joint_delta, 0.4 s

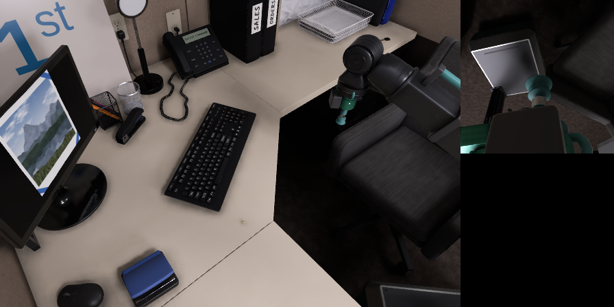R joints 31 110 67 93 0 -110 -32, 564 -312 998, 0 0 -100, 1 -100 0, 40. Torso joints 474. Camera 781 334 1563, 7 -67 -74, -99 -10 0

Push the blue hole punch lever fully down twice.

R417476513512499524554500
